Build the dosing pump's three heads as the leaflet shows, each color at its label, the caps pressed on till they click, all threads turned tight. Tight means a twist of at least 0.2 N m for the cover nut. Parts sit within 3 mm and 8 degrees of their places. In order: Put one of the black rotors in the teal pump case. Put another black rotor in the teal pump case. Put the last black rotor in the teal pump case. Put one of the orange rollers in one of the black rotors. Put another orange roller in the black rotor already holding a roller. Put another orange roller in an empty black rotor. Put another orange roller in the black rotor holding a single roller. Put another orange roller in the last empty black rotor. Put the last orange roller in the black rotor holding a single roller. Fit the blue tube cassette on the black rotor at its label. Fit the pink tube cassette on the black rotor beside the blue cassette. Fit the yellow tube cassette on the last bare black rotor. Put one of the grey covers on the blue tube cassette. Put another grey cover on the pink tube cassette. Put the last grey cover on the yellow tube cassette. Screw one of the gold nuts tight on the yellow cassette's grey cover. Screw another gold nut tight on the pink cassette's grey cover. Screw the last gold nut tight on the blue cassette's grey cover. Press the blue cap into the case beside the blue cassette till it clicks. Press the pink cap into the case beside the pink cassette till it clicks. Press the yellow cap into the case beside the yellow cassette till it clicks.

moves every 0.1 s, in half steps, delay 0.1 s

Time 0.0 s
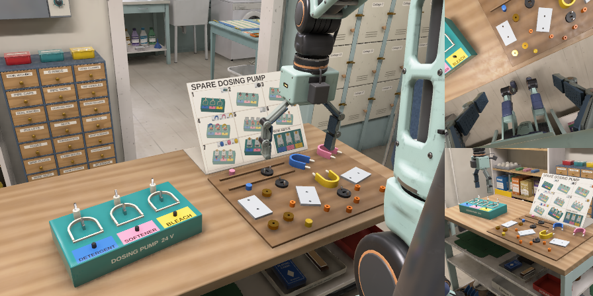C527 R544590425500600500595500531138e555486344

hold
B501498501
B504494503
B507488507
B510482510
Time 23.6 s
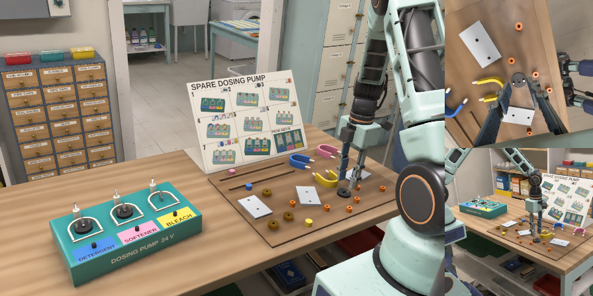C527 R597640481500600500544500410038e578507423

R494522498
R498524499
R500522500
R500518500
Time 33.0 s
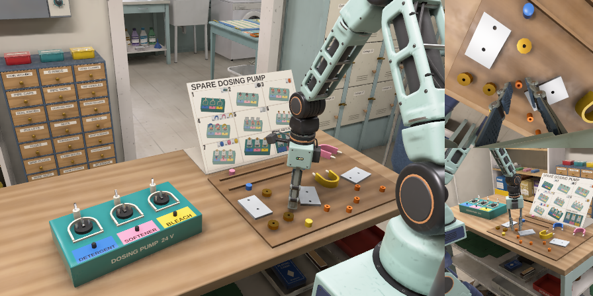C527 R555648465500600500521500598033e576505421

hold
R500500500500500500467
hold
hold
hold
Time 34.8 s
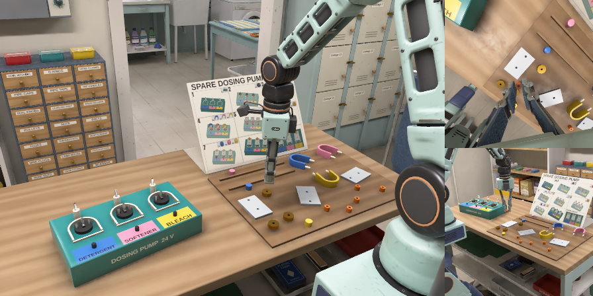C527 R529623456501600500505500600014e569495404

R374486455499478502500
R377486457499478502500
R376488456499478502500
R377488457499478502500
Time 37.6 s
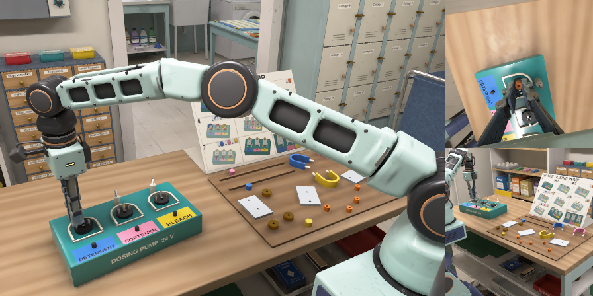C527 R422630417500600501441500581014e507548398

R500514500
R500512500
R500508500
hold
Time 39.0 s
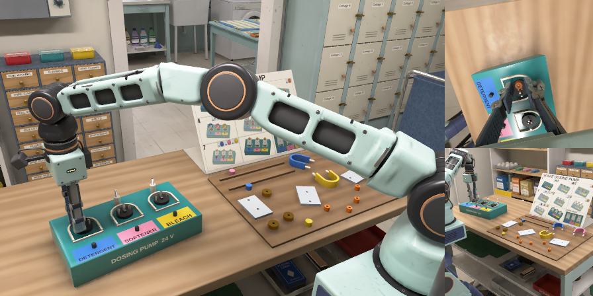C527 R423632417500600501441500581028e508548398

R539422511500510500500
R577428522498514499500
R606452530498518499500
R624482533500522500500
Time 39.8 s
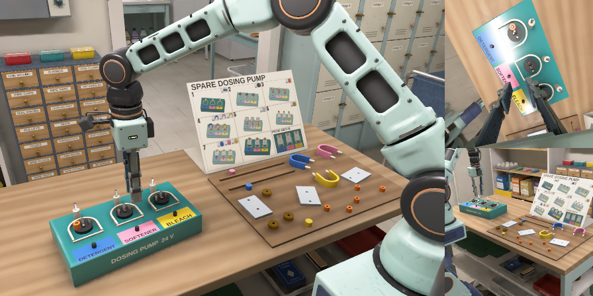C527 R461618428499600501464499593034e541508405

R626510534499526497500e572454493
R628510535499528497500
R630510535499528497500
R630510535498528499500
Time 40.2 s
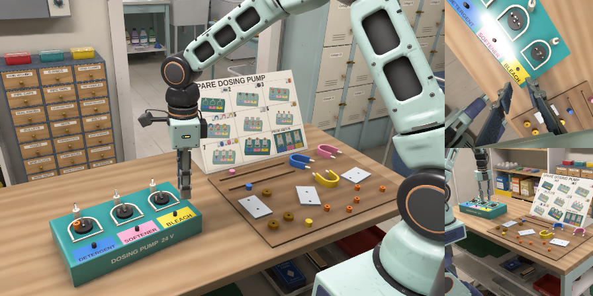C527 R489620436499600501484499599034e556499402

R628510535499528497500
R628510535499530497500
R626510534501530498500
R626510534501528498500
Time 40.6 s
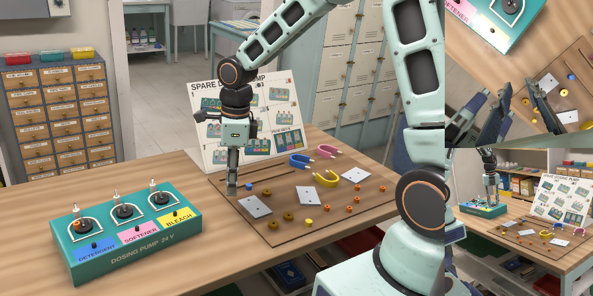C527 R517622444499600500506500600034e568493399

R628508535499526497500
R625508536499526497500
R625510536501526498500
R628512535501524498500
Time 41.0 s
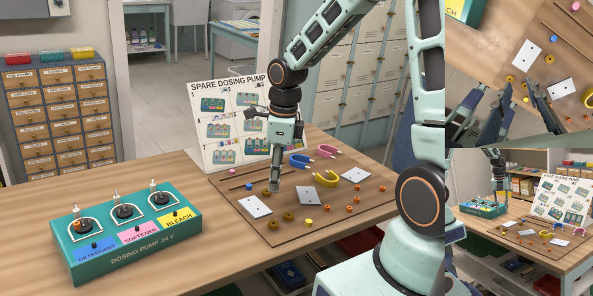C527 R545624452500600500526500597034e578491398

R626518534500522500500
R618530531500522500500
R597548526501520498500
R569560519501518498500
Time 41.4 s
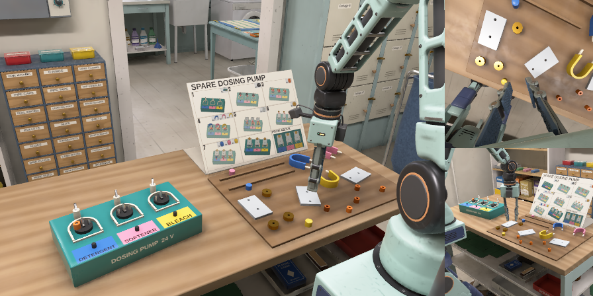C527 R571629459499600500542501591034e585494404

R538558513501514498500
R517546506501510498500
R504524501
R500508500
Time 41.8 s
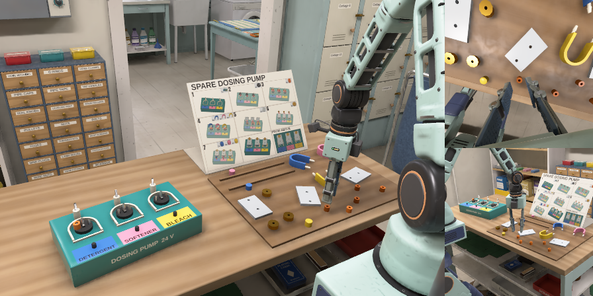C527 R579641461500600499550501586034e586498412

hold
hold
R500518500
R500534500
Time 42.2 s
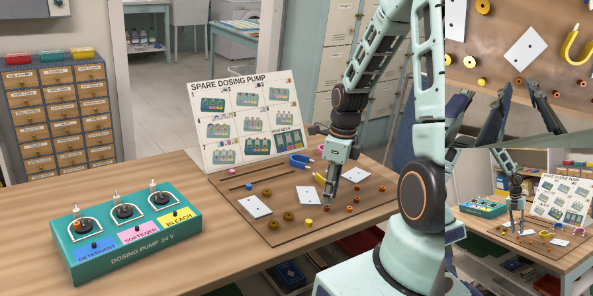C527 R579641461500600500550500586034e586499413

R500536500
R500526500
R500514500
hold
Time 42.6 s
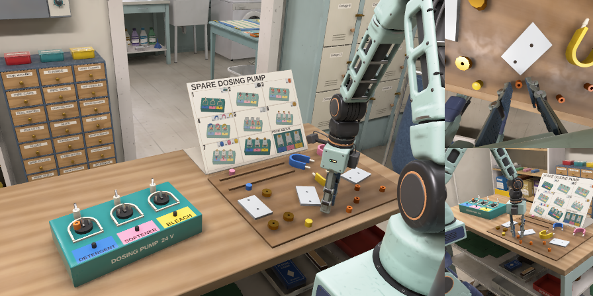C527 R579648461500600499550500587034e586502418

hold
R500500500500500500467
hold
hold
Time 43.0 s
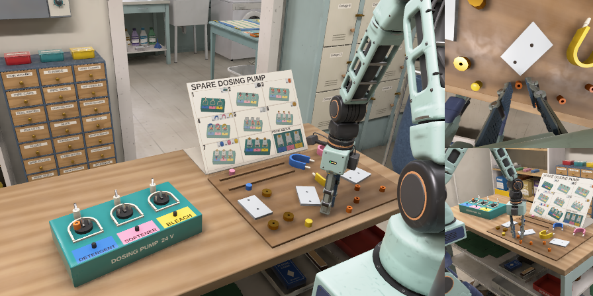C527 R579648461500600500550500587026e586502418

hold
hold
hold
hold
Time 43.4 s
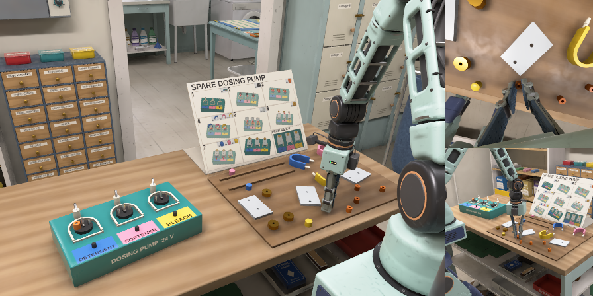C527 R579649461500600500550500587014e586502418

hold
R498470499
R492440497500498500500
R469418492500492500500
R440414484500486500500
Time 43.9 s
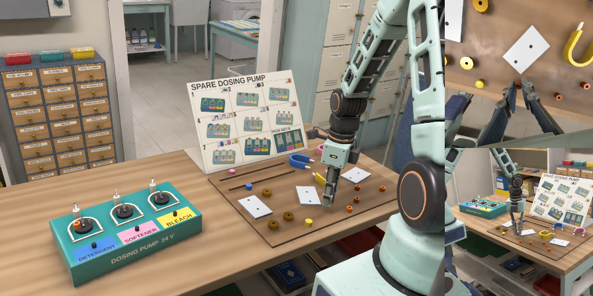C527 R578640460500600500549500587014e585496409

R409428476500482500500
R388452469498478499500
R377474469498476499500
R374482468498476499500
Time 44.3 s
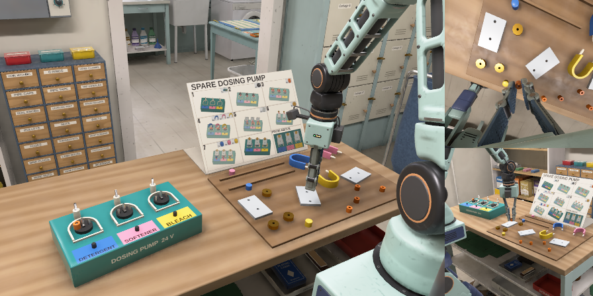C527 R557626455501600500536499593014e578492399

R374486466499476502500
R374486466499474502500
R376486467499474502500
R374486468499472502500
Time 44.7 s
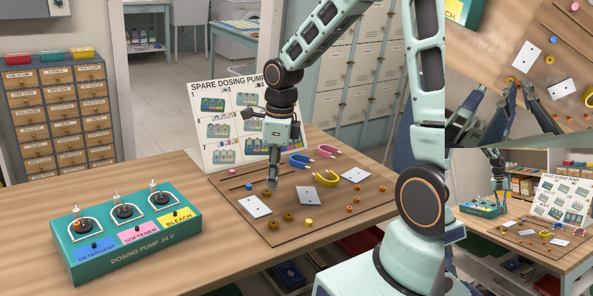C527 R530623448501600500518500598014e570493399

R374486468499472502500
R374486466499472502500
R374486466499470502500
R374486468499470502500
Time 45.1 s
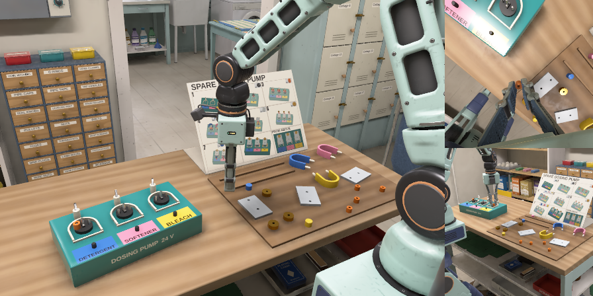C527 R502620440501600500496500600014e559498402

R376486469499472502500
R374486466501472503500
R374486468501472503500
R374486468499474502500
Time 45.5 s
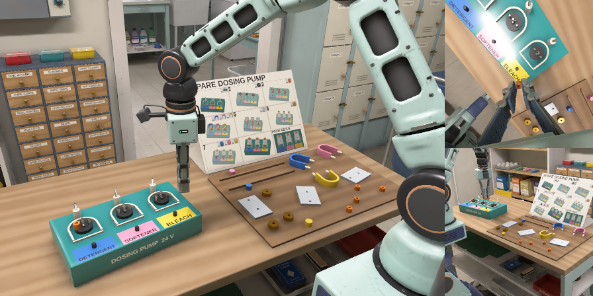C527 R475616433501600500475500597014e544506405

R374486468499474502500
R374488468501474503500
R374496468501476503500
R378508467501478503500
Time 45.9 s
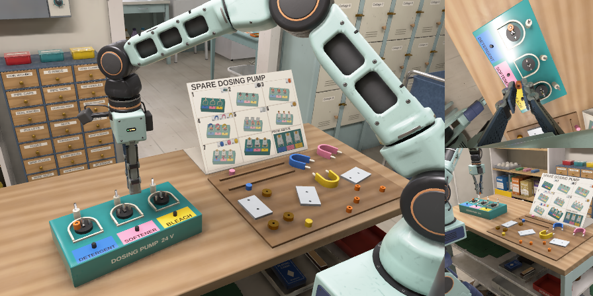C527 R447613426501600500456501590014e526522404

R401532475501480503500
R426552481501482503500
R456554492501488503500
R482544498501492503500
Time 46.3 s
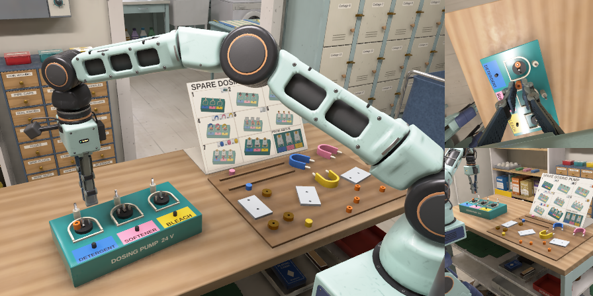C527 R428621420501600500444501583014e512540401

R496524501
R499508502499498502500
hold
hold
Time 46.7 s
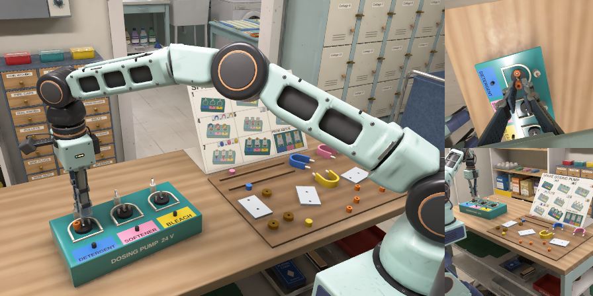C527 R427626420500600500442500581014e511541401

R505508504
R508516507
R506518506
R503514505
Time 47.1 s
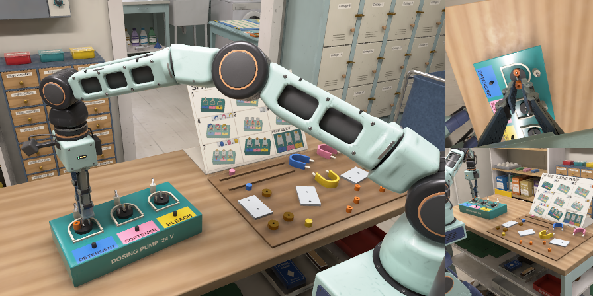C527 R428628421500600500442500581014e512541402

R501512503
R500512500
R500514500
R500516500
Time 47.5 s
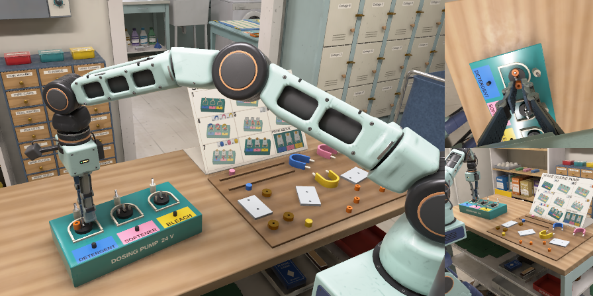C527 R428631421500600500442500581014e512542402

R500512500
R500508500
hold
hold
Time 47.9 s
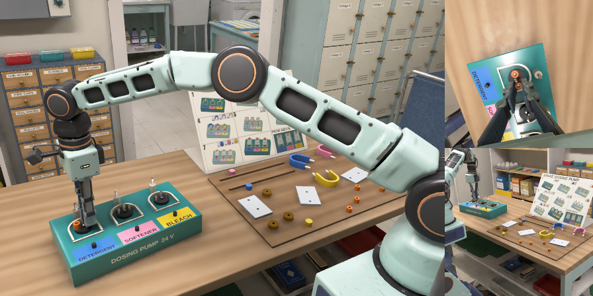C527 R428633421500600500442500581014e511543402

hold
R500500500500500500513
hold
hold
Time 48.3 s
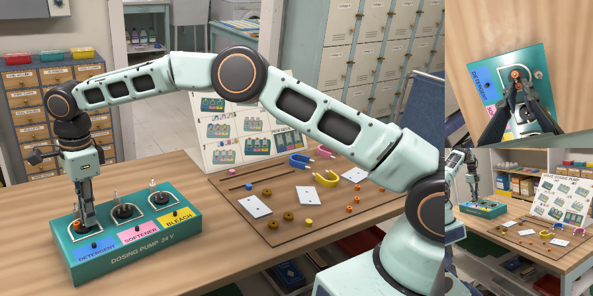C527 R428633421500600500442500581020e511543403

hold
hold
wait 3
R502468501500502500500
R510438501500504500506
